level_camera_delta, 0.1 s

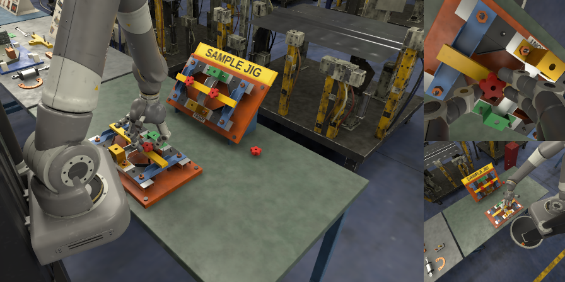R -213 695 917, -14 99 3, -96 -14 24, 33, tips 0 -31 176, 30 14 179, 0 25 178, -30 124 157. Base. Camera 812, 1 60 80, 100 -1 0

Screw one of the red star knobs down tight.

R504500498501553500497t500503499i500493499m500498499r500500500 B500500500
